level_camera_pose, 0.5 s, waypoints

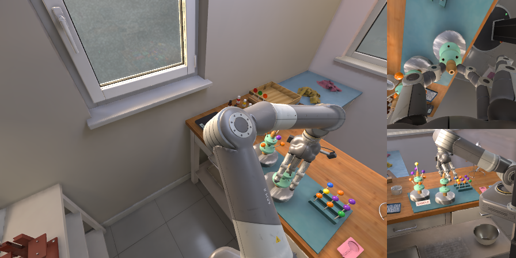R 435 649 427, -3 100 -4, -59 -5 -80, 23, tips 0 -25 176, 30 107 171, 0 22 178, -30 112 168. Base. Camera 871, 0 70 71, 100 0 0
R609662357497600496441495420023t500500500i500500500m500500500r500500500 B500500500

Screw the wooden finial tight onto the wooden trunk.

R609662356497600496441495419034t500495500i500514490m500507500r500509493
